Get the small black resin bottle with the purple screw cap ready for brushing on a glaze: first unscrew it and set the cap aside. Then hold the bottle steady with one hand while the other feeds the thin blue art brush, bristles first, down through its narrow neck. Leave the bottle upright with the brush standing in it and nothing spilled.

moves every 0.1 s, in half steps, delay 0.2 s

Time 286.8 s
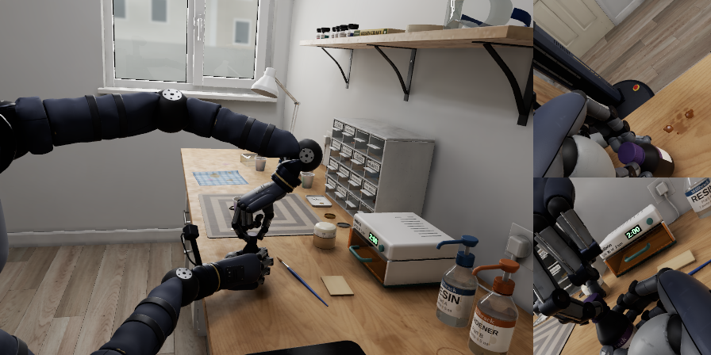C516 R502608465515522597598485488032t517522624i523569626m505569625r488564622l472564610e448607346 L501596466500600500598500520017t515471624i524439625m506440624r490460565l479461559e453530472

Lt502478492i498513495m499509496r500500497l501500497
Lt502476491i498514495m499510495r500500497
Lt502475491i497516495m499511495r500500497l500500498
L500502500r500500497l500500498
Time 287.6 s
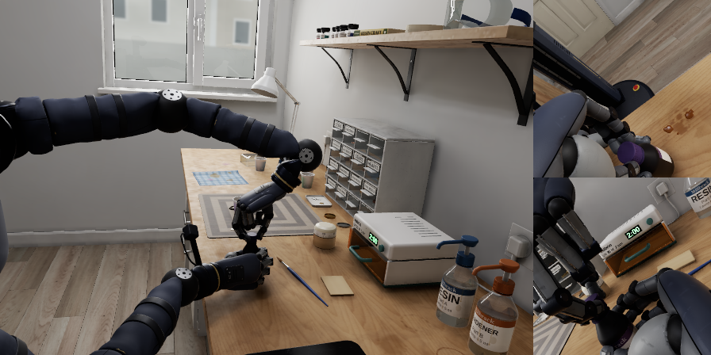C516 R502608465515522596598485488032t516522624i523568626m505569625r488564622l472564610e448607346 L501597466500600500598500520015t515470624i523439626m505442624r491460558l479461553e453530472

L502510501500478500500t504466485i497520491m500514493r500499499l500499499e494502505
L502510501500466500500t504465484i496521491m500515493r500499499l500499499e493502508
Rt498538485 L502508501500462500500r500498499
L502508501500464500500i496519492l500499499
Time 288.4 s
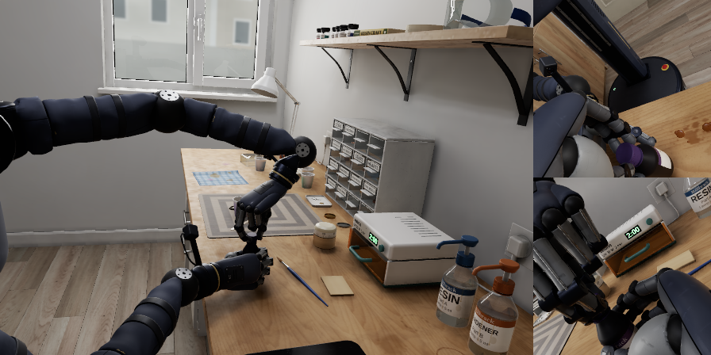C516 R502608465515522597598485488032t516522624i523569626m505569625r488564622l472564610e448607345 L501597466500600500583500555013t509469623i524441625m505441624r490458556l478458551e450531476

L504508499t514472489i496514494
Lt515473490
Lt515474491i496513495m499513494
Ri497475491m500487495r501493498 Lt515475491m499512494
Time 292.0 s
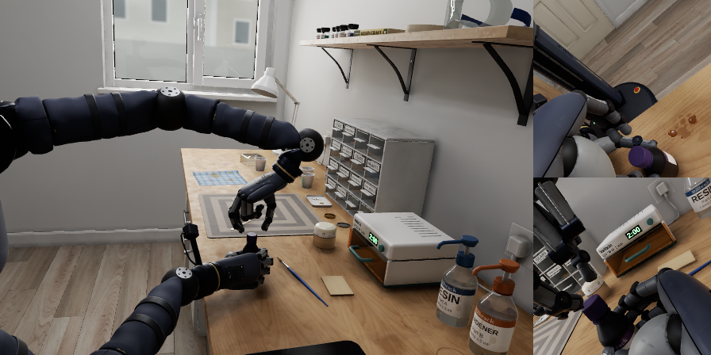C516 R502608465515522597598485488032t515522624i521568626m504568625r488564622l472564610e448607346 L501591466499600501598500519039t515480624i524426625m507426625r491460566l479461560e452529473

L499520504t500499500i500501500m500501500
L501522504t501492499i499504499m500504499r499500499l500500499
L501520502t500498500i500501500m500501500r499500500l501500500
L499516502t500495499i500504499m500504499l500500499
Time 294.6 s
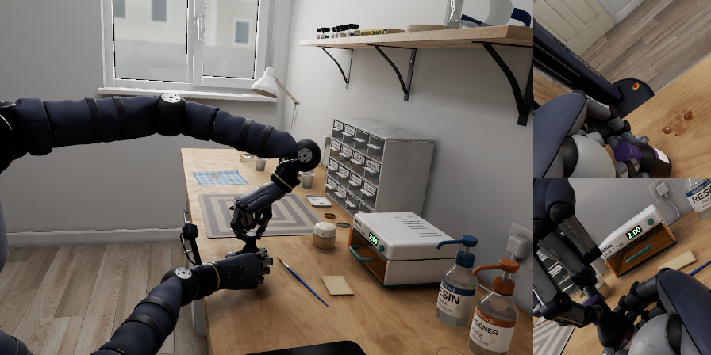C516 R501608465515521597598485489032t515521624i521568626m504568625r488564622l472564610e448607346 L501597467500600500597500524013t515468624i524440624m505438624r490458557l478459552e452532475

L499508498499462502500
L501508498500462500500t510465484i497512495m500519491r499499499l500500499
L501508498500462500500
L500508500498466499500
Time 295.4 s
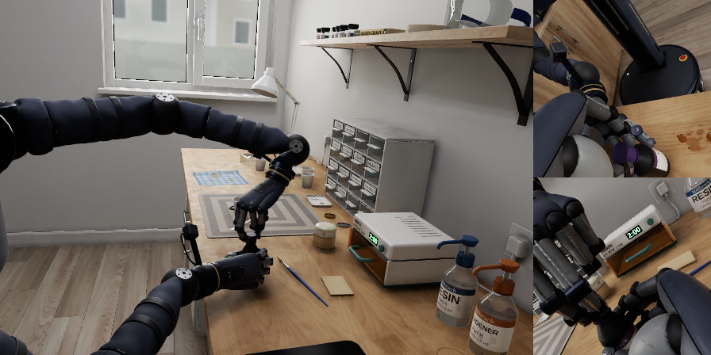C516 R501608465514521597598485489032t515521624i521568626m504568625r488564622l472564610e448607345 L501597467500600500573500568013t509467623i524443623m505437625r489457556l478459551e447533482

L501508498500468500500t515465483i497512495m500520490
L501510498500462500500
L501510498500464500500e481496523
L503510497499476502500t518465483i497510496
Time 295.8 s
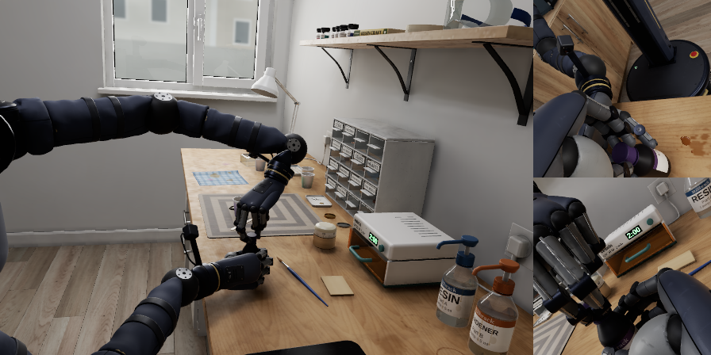C516 R501608465514521597598485489032t515521624i521568626m504568625r488564622l472564610e448607345 L501597467500600500565500576012t508467623i524443623m505437625r489457556l478459551e445533484

hold
Rt501538486r501492497 Lt521466483
hold
L502510499500496500500t523466483i498508496
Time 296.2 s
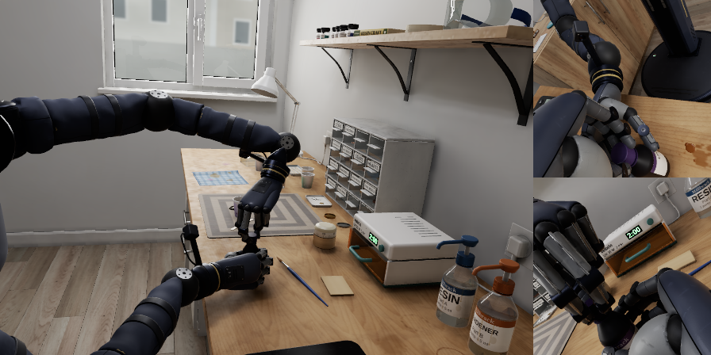C516 R501608465514521597598485489032t515522624i521569626m504569625r488564622l472564610e448606345 L500597467500600500552500586011t506467623i523445623m506436625r489457556l478459551e442532487

L504510499500482500500
L505510497500468500500
L505512497500462500500t521465482i497510496
L506512500500464500500
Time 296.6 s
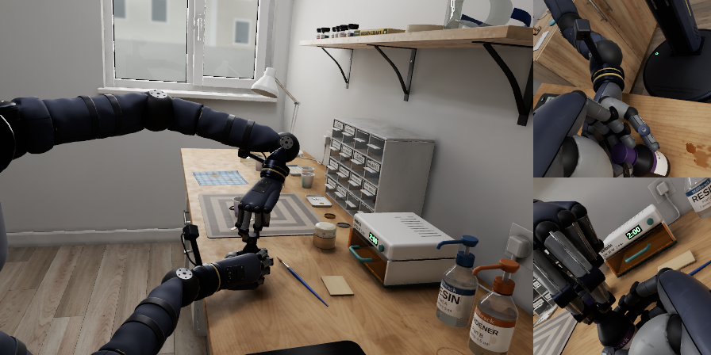C516 R502608465514521597598485489032t515522624i521569626m504569626r488564622l472564610e448606345 L501597467500600500547500588012t508467623i523444623m506436625r489457556l478459551e441532488

L504512499500476500500t511465482i497516494e482514518
Rt500538486r500494498 Lt496471486i498518492m501512493e491512510
Lt487472487i498517494m501510496
hold
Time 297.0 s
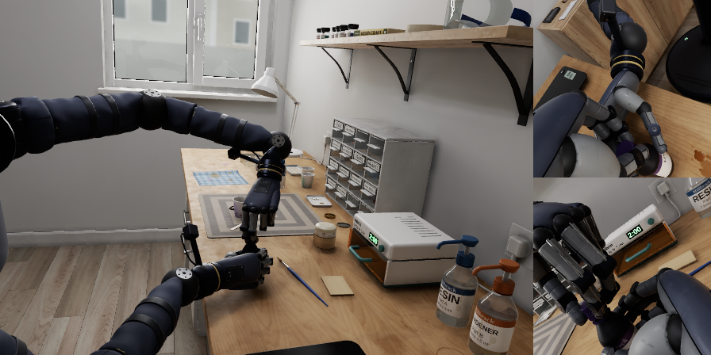C516 R501608465514521597598485489032t515521624i521568626m504568625r488564621l472564610e448606345 L502598466500600500526500596001t535459620i522440624m505446621r489457556l478459551e436533492

Lt490475489i498516494m500508496
L496504505501500502500t488484494i499510497m500502499r500501502l501500501
L496500505t485505502i500497500m500489502r501502507l501501503
L497492503t485521505i501488501m500483503r500502506l501502507
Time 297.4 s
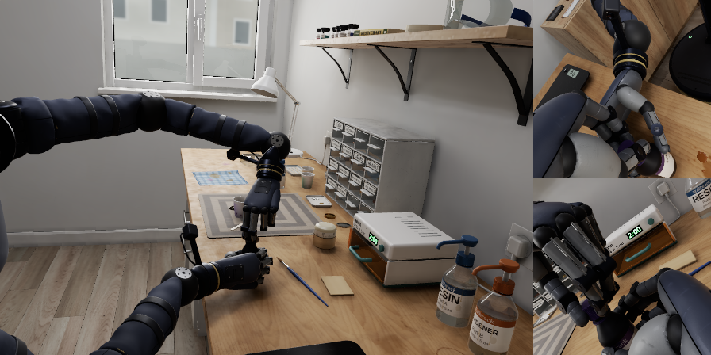C516 R501608465514521597598485489032t515521624i520568626m504568625r488564621l472564610e448606346 L502598466501600500525500597000t537457620i523440624m506448622r489457556l478459551e436534493

L498486501t485523504i501487501m501481503l500501505
L501480498500506500500t487519501m501485501r500500502
L502480501500516500500t491507500i500497500m501494501r500500502l500500502
L502486501501534502500t495500500m500499500r500500502
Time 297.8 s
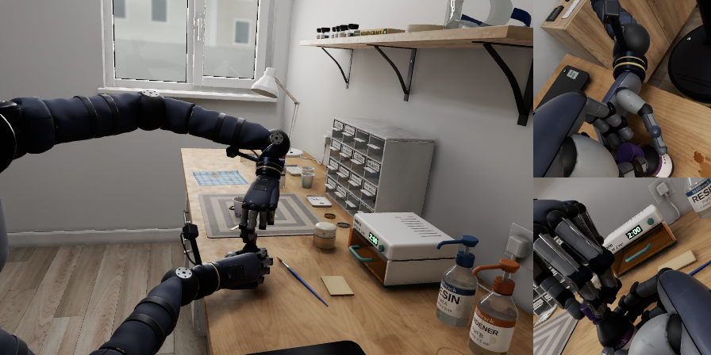C516 R501608465515522597598485489032t515521624i520568626m504568625r488563621l472564610e448606346 L501596466500600500525500597030t523475625i524429625m506431625r490459562l478460556e435533493

L502494501501552502500t499497500m500502500r500500502e541496460
L502496501500568500500r500500502l501500501
L500492500500580500500
L500494500500586500500e544496448
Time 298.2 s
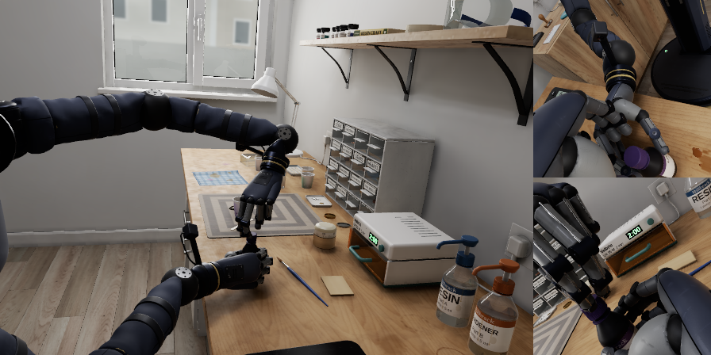C516 R501608465515522597598485488032t515521624i520568626m504568625r488563621l472564610e448607346 L501592466500600500549500587041t514481625i524426625m506425625r490459564l478460558e441532488

L502496501502586501500l500501501
L502498501502570501500
L500500500501548502500
L499502502499526502500
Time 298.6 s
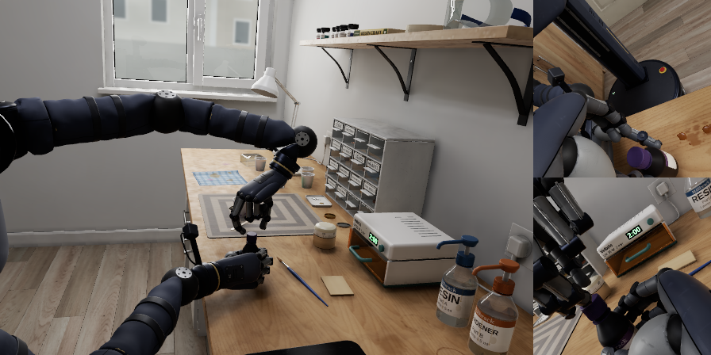C516 R501608465515521597598485488032t515521624i520568626m504568625r488563621l472564610e448607346 L501591466501600500591499542040t515480624i524426625m507426625r490460566l479461559e449531477

hold
L502502501
hold
hold
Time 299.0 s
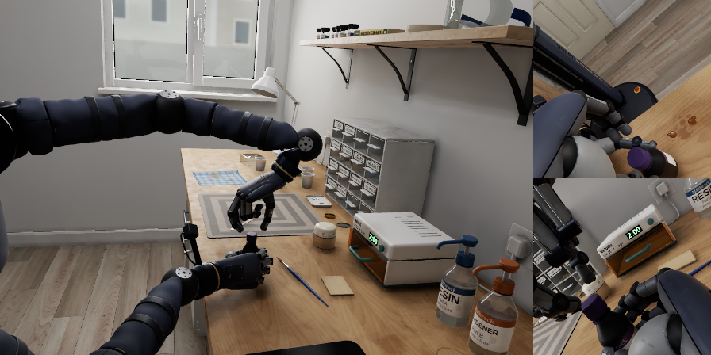C516 R501608465515521597598485488032t515521624i520568626m504568625r488563621l472564610e448607346 L501591466500600500598500519039t515480624i524426625m507426625r490460566l478461560e451531475

hold
Rt499539485 L502502501
hold
L502502501
L502502501
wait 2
L502506501t500495500i500505500m500505500
L502514501
L500520500t500495500i500505500m500505500e501500498
L500522500t501492498i499504499m500504499l500499499e498502499
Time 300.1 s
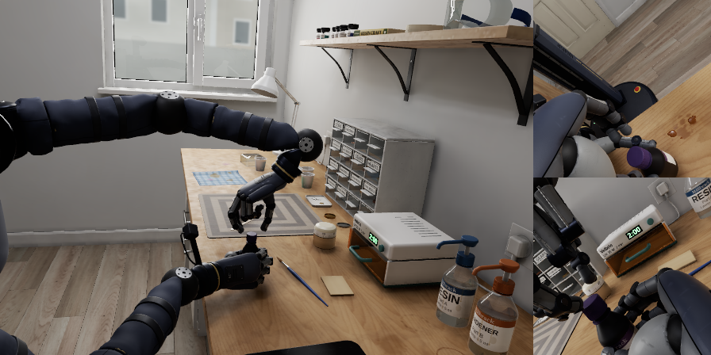C516 R501608465515521597598485488032t515521624i520568626m504568625r488563621l472564610e448607346 L501591466500600500598500520037t515479624i524427625m507427625r490460566l478461560e451531475

L501520502t500499500i500501500m500501500
Rt498539486r501495498 L501516502l501500500
hold
L500504500
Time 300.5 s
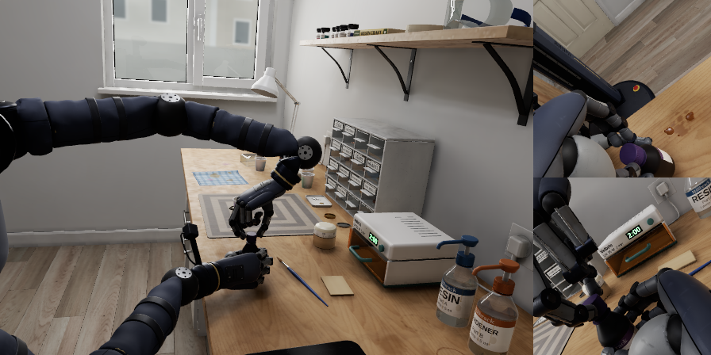C516 R501608465515521597598485488032t515521624i520568626m504568625r488563621l472564610e448606346 L501596466500600500598500520025t515472624i523433625m506433625r490460566l478461559e452533474

Lt500496500i500504500m500504500
Rr500496499 Lt500495500i500505500m500505500
Lt500495500i500505500m500505500
Lt500496499i500501499m500501499
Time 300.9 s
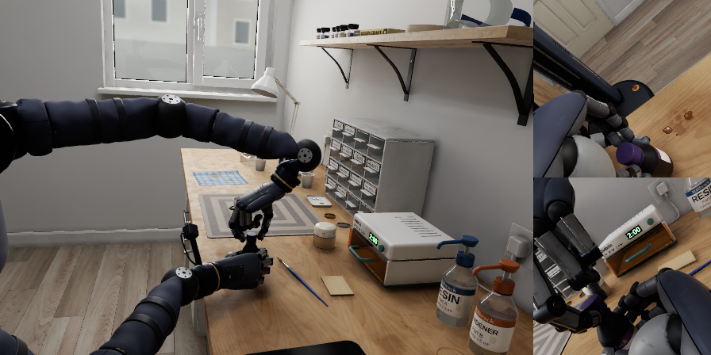C516 R501608465515521597598485488032t515521624i520568626m504568625r488564621l472564610e448606346 L501597466500600500598500520026t515474624i524433625m507433625r490460566l479461560e452533475

Lt501486496i499505498m499504498r500500498l500500498
Lt502479493i499508497m499508496r500500497l500500497
Lt503474490i498511496m499510495r500500497
Lt503474489i498512496m500510495r500500497l501499497
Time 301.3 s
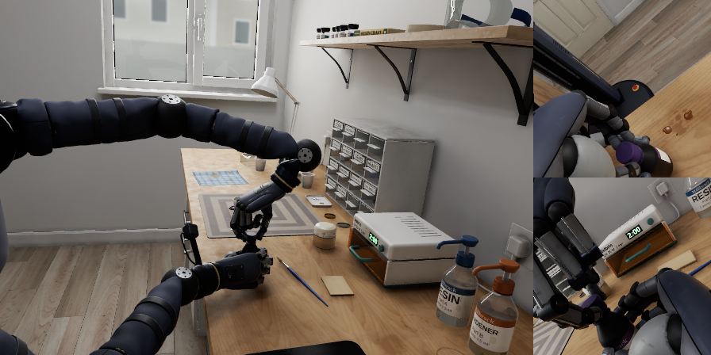C516 R501608465515521597598485488032t514521624i520568626m504568625r488564621l472564610e448606346 L501597466500600500598500520018t515470624i524437625m506437624r490460565l479461559e452533475

Lt503473489i498513495m500511495r500500497
Li498514496r500500497l501499498
L500500500500492500500i498513496m500511496r500500497l500500498
L500500500500456500500t502475490i498512496m500510496l500500498
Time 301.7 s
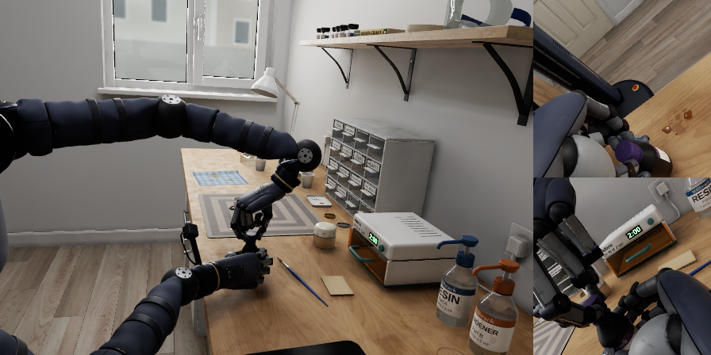C516 R501608465515521597598485489032t514521625i520568626m504568625r488564621l472564610e448607346 L501597467500600500598500520015t515468624i524438624m506439624r490460561l479460555e452533474

Rt499530491i500482494m501491496r500497499 L499500502500416500500t502478492i498511497m500509497r500499497l500500498e475504534
Rt499511498i500494499m500497499r500499500 L501500502500398500500t503481493i498509497m499508497l500499498
R502508499t499500500i499500500m499500500r501500500e512494495 L500500500500394500500t503483494i498508497m499507497
R502506499t499501500i499500500m499500500r501500500e518490495 L500500500498392499500t503485495i499507497m500506497r500499499l500499499
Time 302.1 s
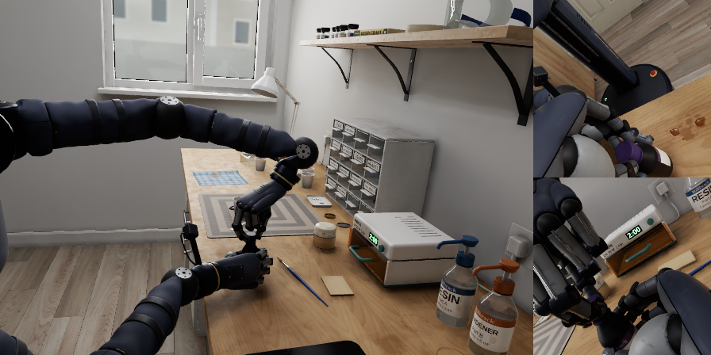C516 R501608465515521597598485489032t514521625i521568626m504568625r488564621l472564610e448607346 L501597467500600500586500550015t514468624i524438625m507438624r490460558l479460553e449534478

Rt500511499i500495499m500499500r500501500e514492496 L500500500499392498500t503486496i499506498m500505498
Rt501519497i500491498m501497499 L500500500499392498500t503484495i499507498m500506498r499499499
Rt501528493i500486496m501495498r499499500 L500500500498392499500t504480493i498509497m500508497r499499499e412484560
Rt502533490i499482495m500492497r500498499 L500500500500392500500t504479493i498510497m500509497
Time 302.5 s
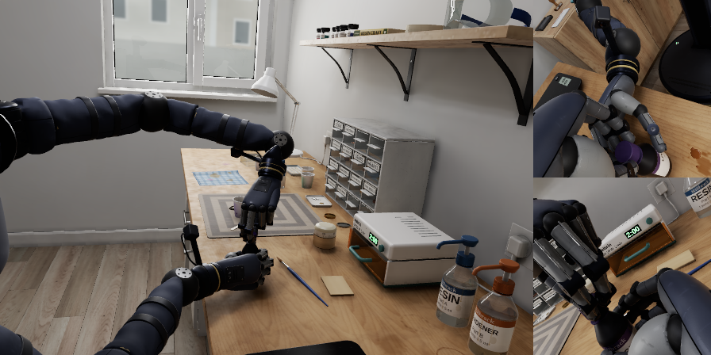C516 R502609465515522596598485488035t515519625i521569626m504569625r488564621l472564610e451605345 L501597467500600501524499597016t514469624i524438625m506438624r490458556l478459551e435533493

Rt501531491i499483495r500497499 L500502500501396498500t504478492m499510496e420470537
Rt501529492m500493498 L500502500499410498500i498511496r500499500
Rt501528492r500498500 L498502499499422498500
Rt500526493i499486496m501494498r500499500 L501502498500430500500t504479493e480448496
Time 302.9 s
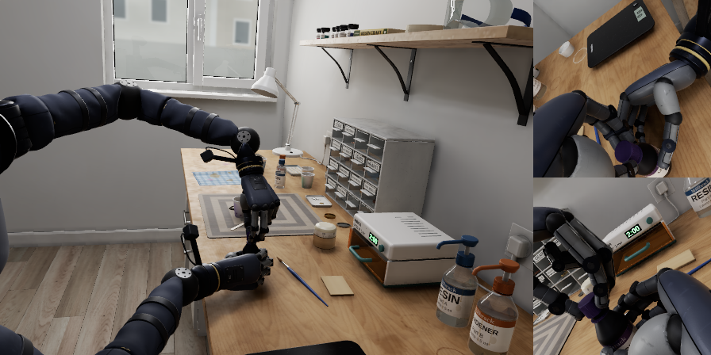C516 R502609465515522596598485488033t516521625i521569626m504569625r488565621l472564610e451605345 L501597467499600501447499584015t514468624i523438625m506438624r490458556l478459551e417528504

Rt500524494 L501502498500440500500
Rt500523494i499487496r500498500 L500502500500446500500
L500502500500450500500e504460487
Rt499523494 L498502499500450500500t504480494i499510497m500509497e504488495
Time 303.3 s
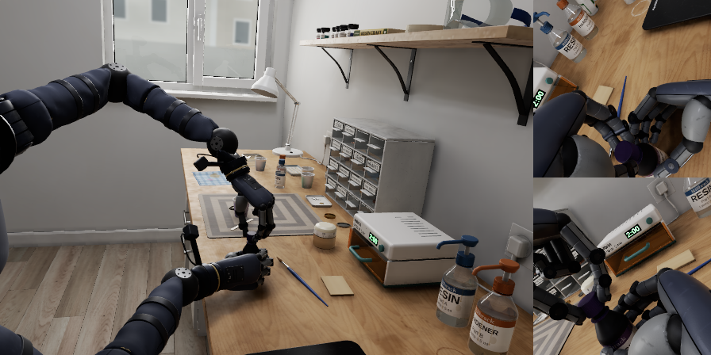C516 R502609465515522596598485488033t516521625i521570626m504569625r487565621l472564610e451605345 L501597467500600501411500546015t514468624i523438625m505438624r490457556l478459551e412518504

L498504499499444502500t504481494m500508497e501512504
Rt500526493i500485496m500494498r500497499 L500504500499436502500t504482494e505536510
L502504501500430500500t504483495i498510497e514548508
Rt500527493 L501504502500418500500t504485495i498509497m500508497e532550499
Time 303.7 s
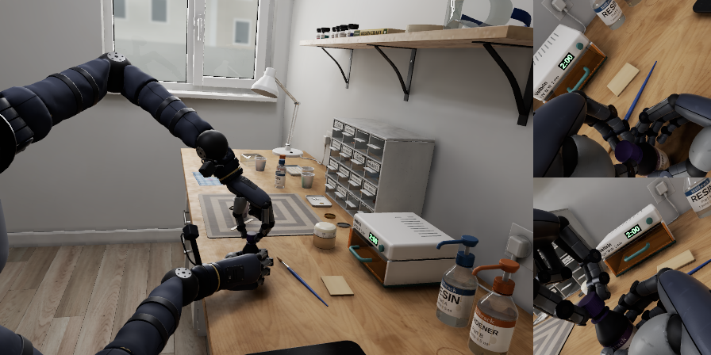C516 R502609465515522596598485488033t515521625i521569626m504569625r487565622l472564610e451605345 L501596466500600500400500508015t514468624i524438625m505438624r490457556l478459551e412514502

L501504502500404500500m500507497
Rt499526493 L502504501500394500500t503486496i498508498
L502504501501392502500m500506498
L500504500501392502500t502484495i498509497e586500442
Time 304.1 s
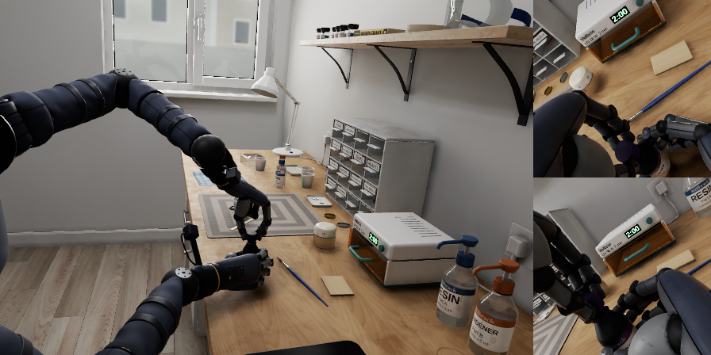C516 R502609465515522596598485488033t516521625i522569626m504569625r487564621l472564610e451605345 L501596467500600500414500449015t515468624i524438625m505439624r490457556l478459551e419522502

L500504500499392502500i499509497
L498504499499420502500e556498452
L498504499501464502500
L498500499t502485495i498508497
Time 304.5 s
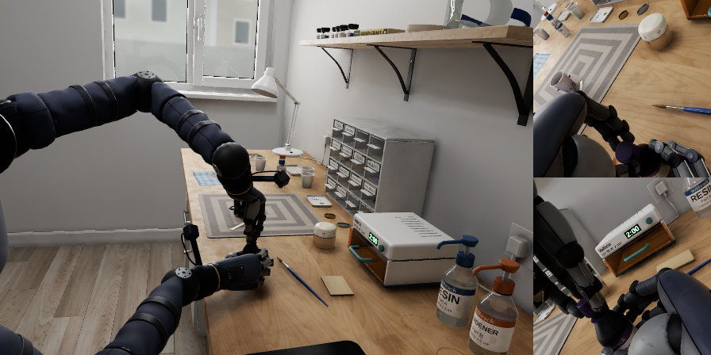C516 R502609465515522596598485488033t516521625i522569626m504569625r487564621l472564610e451605345 L501596467501600500478500403016t515469624i523438625m505439624r490457556l478459551e436523490

L498496501
L500492500
L500490500
L500492500t501483494i499509497
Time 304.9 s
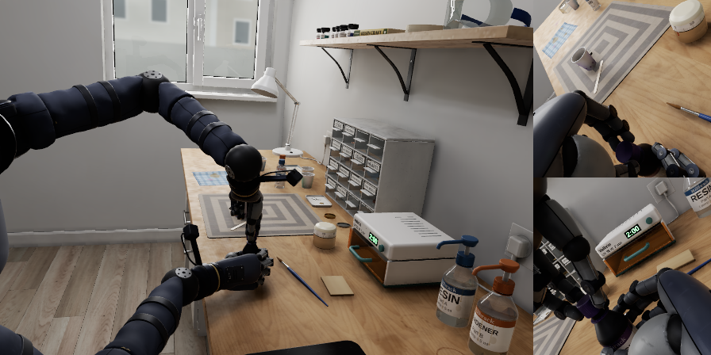C516 R502609465515522596598485488033t516521625i522569626m504569625r487564621l472564610e451605345 L501596467501600501493501400016t515469624i523438625m505439624r490457556l478459551e439521487

L500496500t501482494m500507497
Li499510497
hold
hold
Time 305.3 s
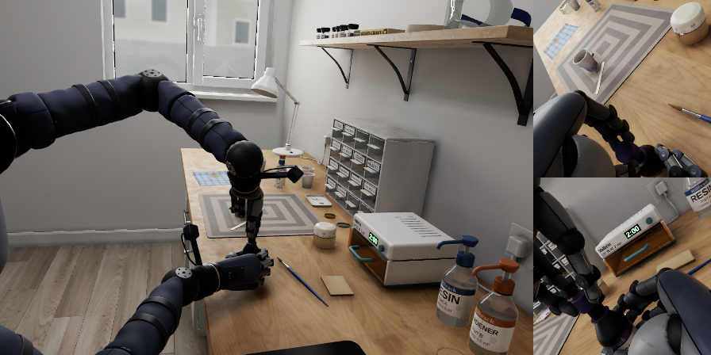C516 R502609465515522596598485488033t516521625i522569626m504569625r487564621l472564610e451605345 L501594467500600501493501400015t515469624i523438625m505439624r490457556l478459551e439521487

hold
Rt498525493r501498499
L498500499
Lt501483495
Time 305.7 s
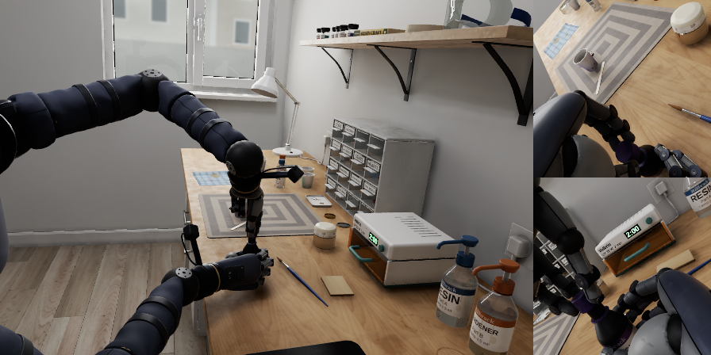C516 R502609465515522596598485488033t516521625i522569626m504569625r487564621l472564610e451605345 L501594467500600501493501400015t515469624i524438625m505439624r490457556l478459551e439521487

hold
hold
L500494500t501484495i498509497m501506497
L500486500
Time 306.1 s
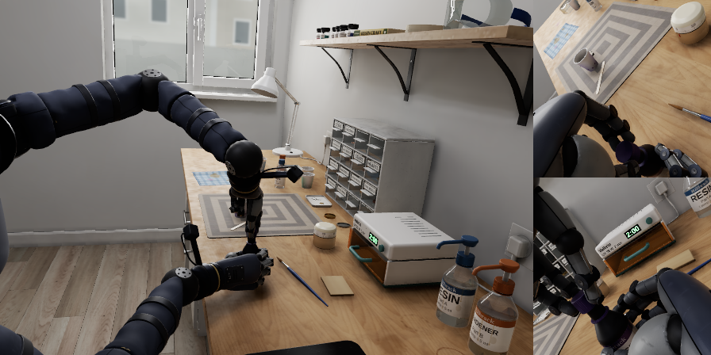C516 R502609465515522596598485488033t515521625i522569626m504569625r488565621l472564610e451605345 L501594467500600501493501400015t515469624i524438625m505439624r490457556l478459551e439521487

L500480506500506500500t501486496i498508498m500506498
L499478512500516500500
L498484520500526500500
L498492527500532500500i499508497
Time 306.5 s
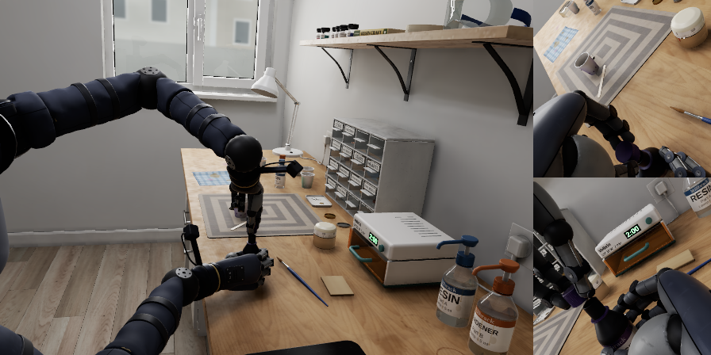C516 R502609465515522596598485488033t515521625i522569626m504569625r488565621l472564610e451605345 L501591467500600501490501401016t514469624i523438625m506438625r490457556l478459551e438520488

L497496530500536500500t502487496m500505498
L497496530500536500500t502488497i499507498e456496531
L497500530500536500500e454498530
L499504531500538500500i499507498
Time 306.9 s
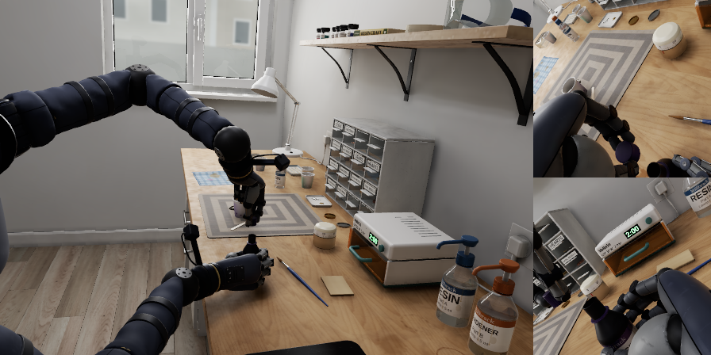C516 R502609465515522596598485488033t515521625i522569626m504569625r488565621l472564610e451605345 L500589473500600501465501406016t514469624i524438625m506438625r490457556l478459551e430519494

L499518533500538500500
L496532534500536500500t501489497m500504498
L496546536500536500500i499506498
L498552537498536499500t501490497
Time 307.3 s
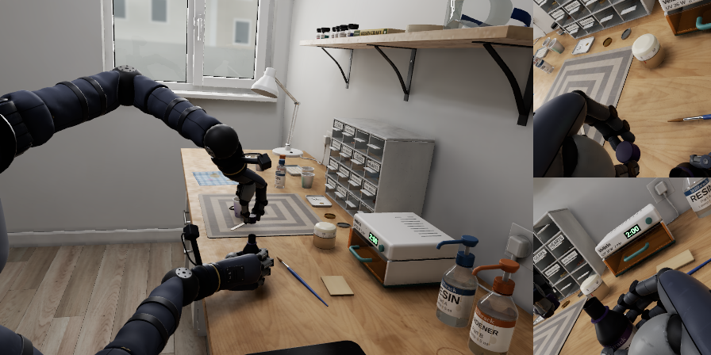C516 R502609465515522596598485488033t515521625i522569626m504569625r488565621l472564610e451605345 L500592480500600501440500420016t515469624i524438625m506438625r490457556l478459551e420520501

L498556537498536499500
L498556537500536500500t501489497e461540520
L499556533500532500500t501487496i498507497m500505498e471536514
L498556529501526498500t502486496i498508497e483524508
